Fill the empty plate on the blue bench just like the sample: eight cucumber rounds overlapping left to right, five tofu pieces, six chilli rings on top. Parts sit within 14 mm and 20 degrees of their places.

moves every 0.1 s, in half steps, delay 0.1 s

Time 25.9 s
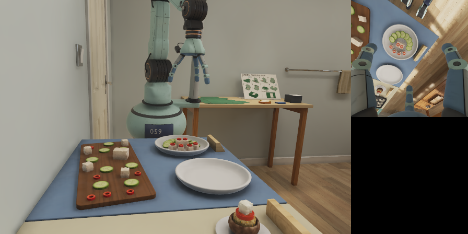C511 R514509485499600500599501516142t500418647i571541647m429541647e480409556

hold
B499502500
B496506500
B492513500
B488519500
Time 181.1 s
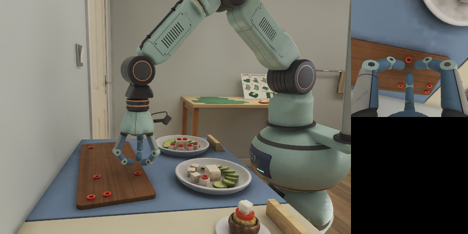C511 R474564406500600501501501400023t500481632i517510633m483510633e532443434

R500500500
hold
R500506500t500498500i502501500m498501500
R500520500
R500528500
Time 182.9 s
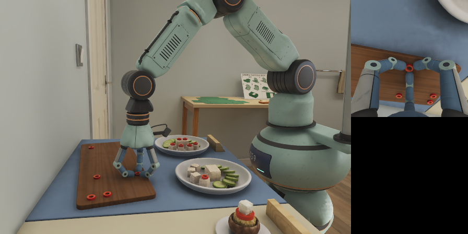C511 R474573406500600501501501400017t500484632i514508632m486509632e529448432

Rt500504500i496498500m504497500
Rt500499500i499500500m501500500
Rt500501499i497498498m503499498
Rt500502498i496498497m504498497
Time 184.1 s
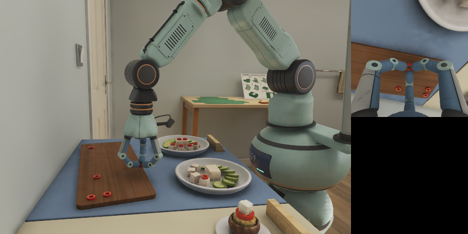C511 R478565406500600501503501400011t500486632i512507632m488507632e533442434

R580486490500486500500
R584496489500486500500
R584498489500484498500i497497498
R582500490500484498500
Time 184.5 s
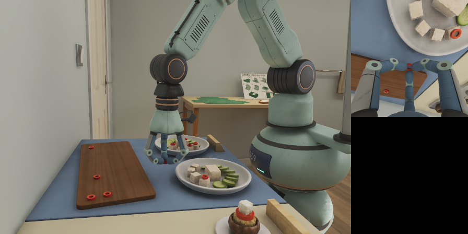C511 R495562403499600500513500401011t500486632i512507632m488507632e542433434

R582502490500484500500
R569504490500486500500
R552504494500488498500
R530506496500492498500
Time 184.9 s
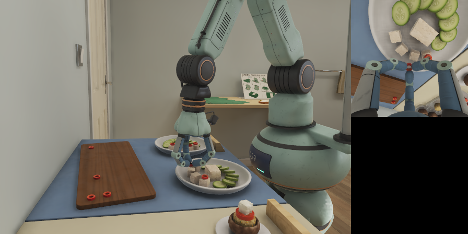C511 R512562401499600500525500403011t500486632i512507632m488507632e551428433

R512504498
hold
hold
hold
R502510500
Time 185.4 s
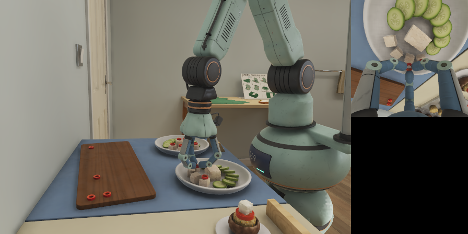C511 R514563401500600500527500404011t500486632i512507632m488507632e551427432

R504518499
R502518498
R500514500
R500508500
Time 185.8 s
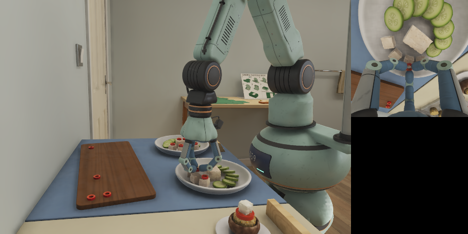C511 R514566400500600500527500404011t500486632i512507632m488507632e549429431

R500506500
hold
hold
Rt500503497i498496498m502498498
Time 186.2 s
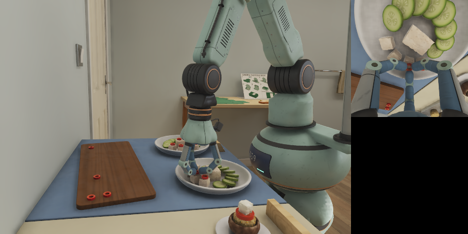C511 R514567400500600500527500404011t500486632i512507632m488507632e549430430

hold
Rt500503498i498497499m502498499
Rt500501500i499500500m501499500
Rt500498501i500502500m500501500
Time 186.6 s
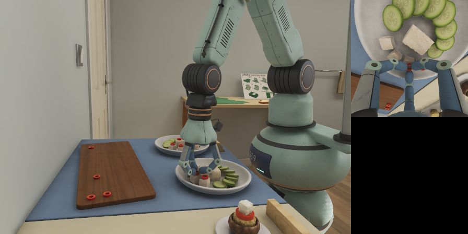C511 R514567400500600500527500404012t500486631i513505632m488507632e549430430

Rt500496501i502503500m498502500
Rt500495501i503503500m496502500
Rt500496500i504503500m496502500
Rt500498500
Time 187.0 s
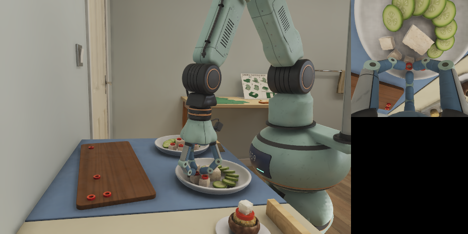C511 R514567400500600500527500404019t500481633i515508632m485508632e549430430

Rm498501500
R500498500
R498490500
R492480500
R469478498500502500500
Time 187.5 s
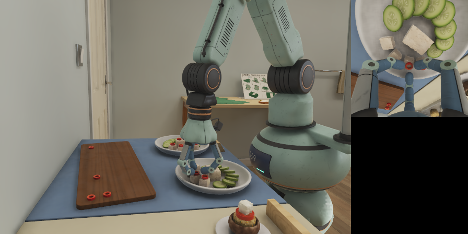C511 R514565400500600500527500404022t500481633i517509632m483509632e550429431

R443482499502506500500
R418490498502508500500
R402494497500510500500
R393498497500510500500
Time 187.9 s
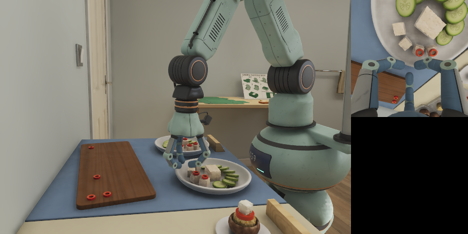C511 R500562400500600501522501403022t500481633i517509632m483509632e544433432

R393500497500508500500
R393500497498510502500
R393500497498510502500
R395500497500510502500
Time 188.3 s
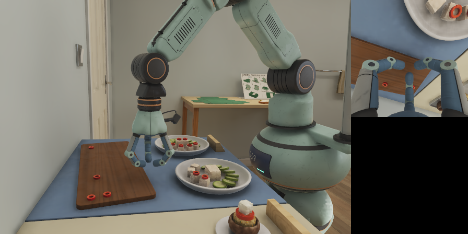C511 R480562400500600500516500401022t500481633i517510632m483509632e536441431

R397500496500510502500
R404502499500510502500
R416502499498508502500
R436506499498508502500
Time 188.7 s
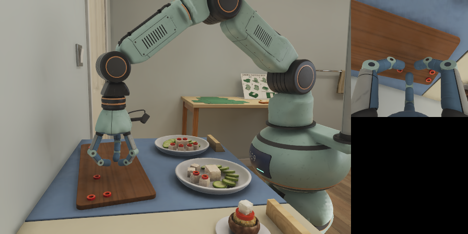C511 R455562400500600501508501400022t500481633i517510632m483509632e523458431

R461508498500506502500
R481506498
R494504499
hold
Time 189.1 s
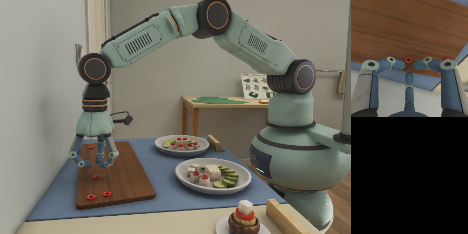C511 R448564399500600501504501400022t500481633i517510632m483509632e520463430

hold
hold
R500514500t500498500i502501500m498501500
R500526500
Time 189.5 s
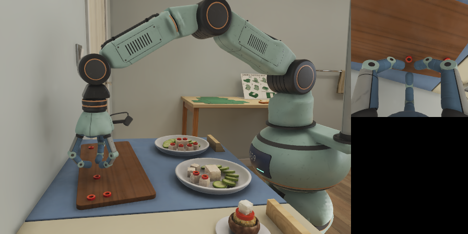C511 R448565399499600501504501400023t500480632i517510632m483509632e520464430

R500532502
R500528500
R500524500
R500520500
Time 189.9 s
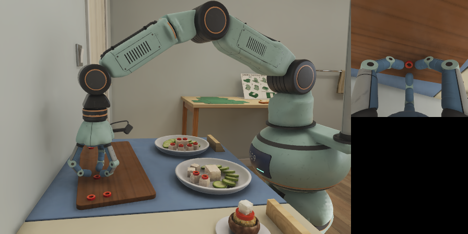C511 R448570399500600501504501400026t500479632i518510632m481510632e519466430

R500516500
R500510500
hold
Ri500500501
R500504500
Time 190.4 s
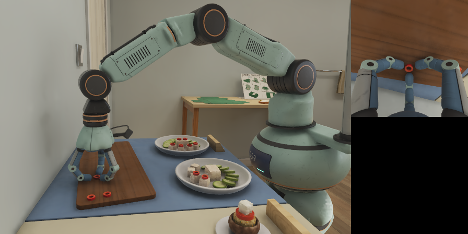C511 R448573399499600501504501400026t500479632i518510632m482510632e518468429

Rm500501501
Rt500505501i496498501m504498501
hold
Rm504498500
Rt500504500i496498500m504498500
Ri496498500m504498500
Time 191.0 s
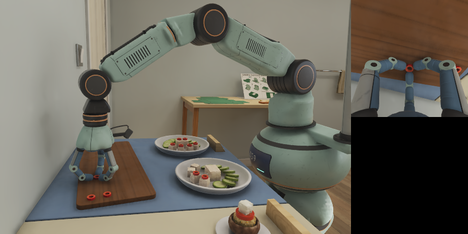C511 R448573400499600501504501400018t500484633i515509632m485508632e518468429

Rt500504500i496498500m504498500
Rt500499500i499500500m501499500
Rt500501499i497498498m503498498
R500504500t500502498i496497497m504497497
R500496500i496498497m504498497
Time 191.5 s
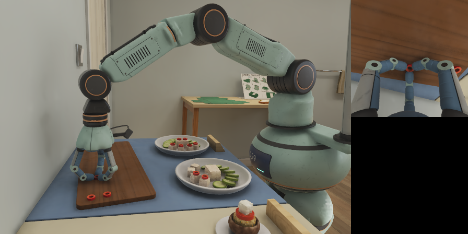C511 R448573399499600501504501400013t500485632i513507632m487507632e518468429

R502484502i496498498m504498498
R506468501
R515458501
R540458506t500503499i496498498m504498498
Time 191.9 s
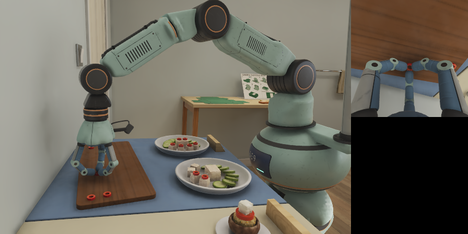C511 R449568400499600501504501400012t500486632i512507632m488506632e519465430

R567464511
R586476513t500503498
R595490513500502498500
R595498515m504498497
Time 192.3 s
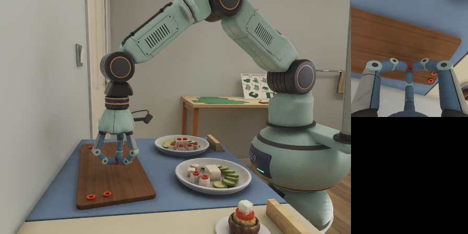C511 R464562402499600500504500400011t500486632i512507632m488506632e527450432

R595502515
R595502513
R593500514
R595500515
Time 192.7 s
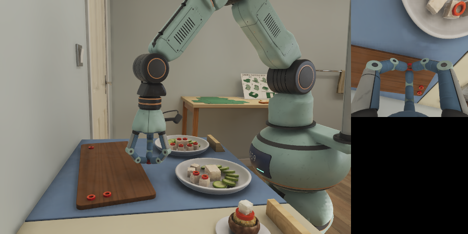C511 R484562405499600500504500400011t500486632i512507632m488506632e537438434

R593500514
R591502514
R580502512
R559504508
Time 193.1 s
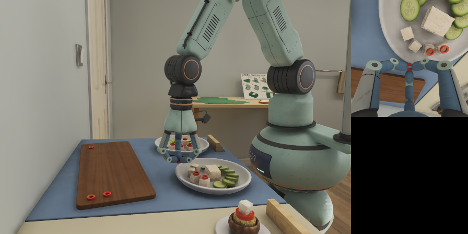C511 R504562408499600500504500400011t500486632i512507632m488506632e547429436

R540504504
R519504504
R509504502i496496497
hold
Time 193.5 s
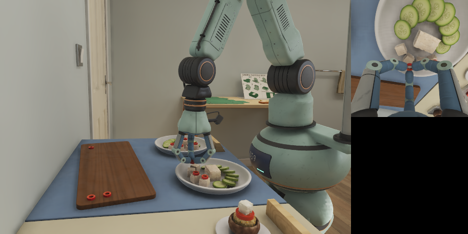C511 R512563409500600500504500400011t500486632i512507632m488506632e550426436

hold
hold
R498508500
R498516502
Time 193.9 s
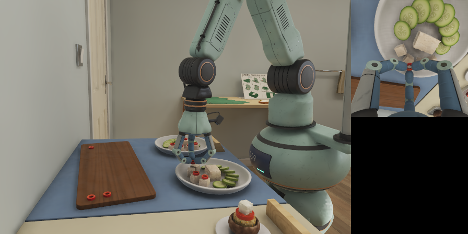C511 R512563409500600500504500400011t500486632i512506632m488506632e550427436

R498518502
R500514502
R500510500
R500506500
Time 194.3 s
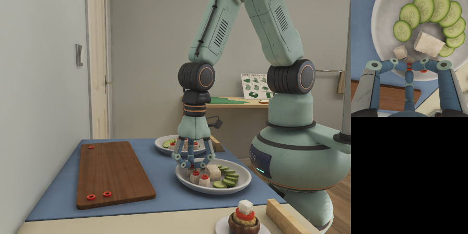C511 R512567409500600500504500400011t500486632i512506632m488506632e548429435

hold
R500502500
hold
R500500500
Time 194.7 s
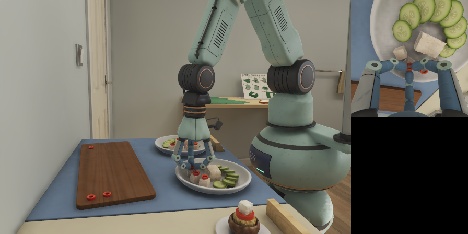C511 R512567409500600500504500400011t500486632i512506632m488506632e548429435

Rt500502499i497498498m503499499
Rt500501499i499499499m501499499
Rt500499500i501501500m499501500
Rt500496500i503502500m497502500
Rt500495500i504502500m496502500
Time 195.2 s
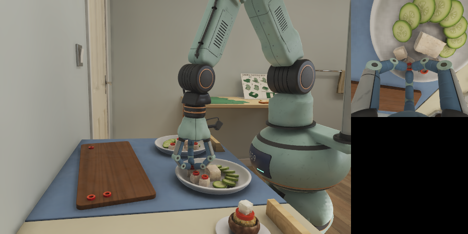C511 R512567409500600500504500400012t500486632i512506632m488506632e548429435

Ri504502500m496502500
Ri502502500m497502500
hold
R500498500i501501501m499501501
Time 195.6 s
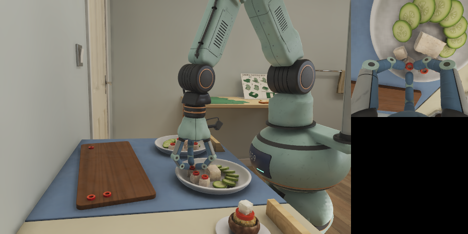C511 R512567409500600500504500400021t500481632i516509632m484509632e548429435

R498490498
R493480495t500500501
R474478483
R451482469500498500500
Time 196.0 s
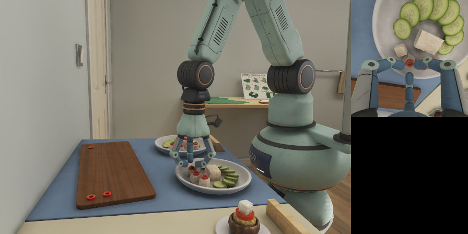C511 R511564408500600500504500400023t500481632i517509633m483510633e549428435

R430490457
R416496448500498500500
R407498443
R405498442
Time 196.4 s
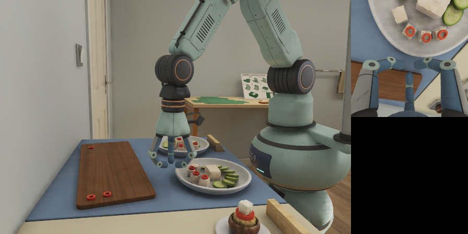C511 R495562398500600500505500400023t500481633i517509633m483510633e544433432

R405500442500498502500
R405500442
R405500442498498500500
R405500442
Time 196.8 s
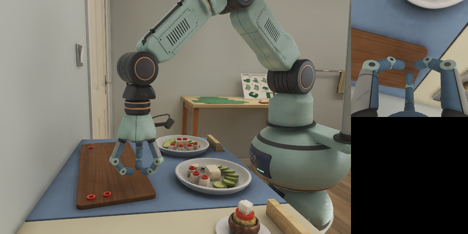C511 R474562386500600501506501400023t500481633i517509633m483510633e534446425

R414500446498498502500
R425502454
R446504466498498502500
R465506479
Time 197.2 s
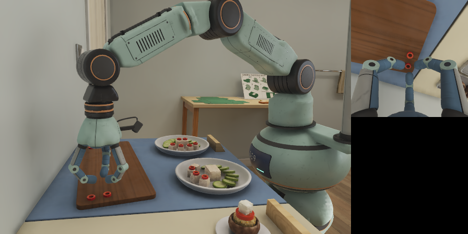C511 R457563376501600501507501400023t500481633i517509633m483510633e525465419

R479504488
R491504494500498502500
R496504499
hold
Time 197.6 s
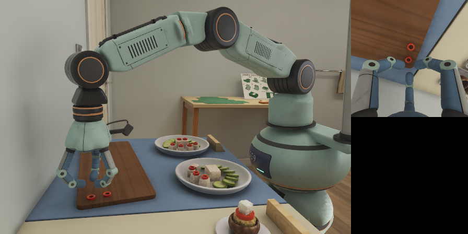C511 R453564373500600501509501400023t500481633i517509633m483510633e522473417

R500502500
hold
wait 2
R498512500t500498500i502501500m498501500
R498524500
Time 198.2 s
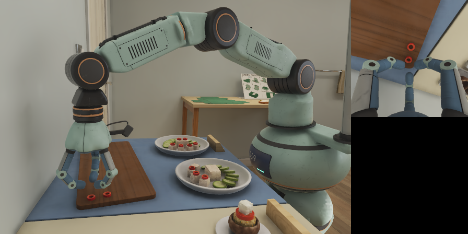C511 R453564373500600501509501400023t500481633i517509633m483510633e523473417

R498532500
R500530500
R500526500
R500520500
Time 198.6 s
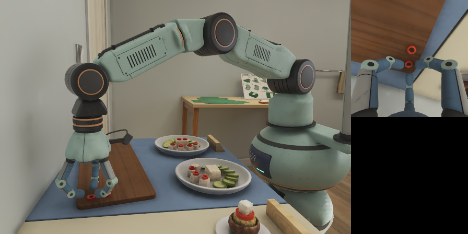C511 R452570374500600501509501400027t500479633i519510633m481511633e522476416

R500514500
R500510500
hold
hold
